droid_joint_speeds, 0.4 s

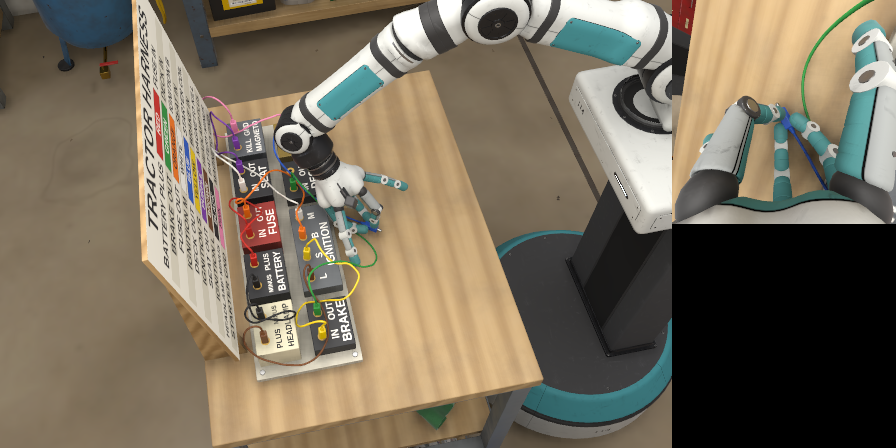R joints 8 59 75 19 78 23, 584 8 18, -45 38 -81, 62 -52 -58, 12, tips 0 -11 142, 100 -33 139, 12 9 144, -13 10 145, -98 -32 141. Torso joints 745. Base. Camera 732 747 1171, -6 -55 -84, -98 18 -5

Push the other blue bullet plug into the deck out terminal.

[0.00, 0.00, 0.00, 0.00, 0.00, 0.00, 0.84, 0.000, -0.017, 0.009, 0.040, -0.012, -0.028, 0.014, 0.026, 0.012, -0.010, 0.019, 0.010, -0.029, -0.012, -0.024, 0.000, 0.000, 0.000, 0.000]
